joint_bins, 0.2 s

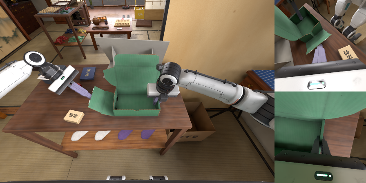R joints 63 30 -75 103 56 -90 67, 482 -104 783, 22 2 -97, 2 -100 -2, 9. L joints 53 52 -52 79 107 -86 77, 480 234 831, -11 -64 -76, -87 43 -23, 0. Torso joints 311. Base. Head 0 50. Camera 147 0 1275, 64 0 -77, 0 -100 0

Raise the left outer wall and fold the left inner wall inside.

129 126 127 127 127 126 128 13 141 122 123 142 113 121 133 80 128 128 128 128 128 128
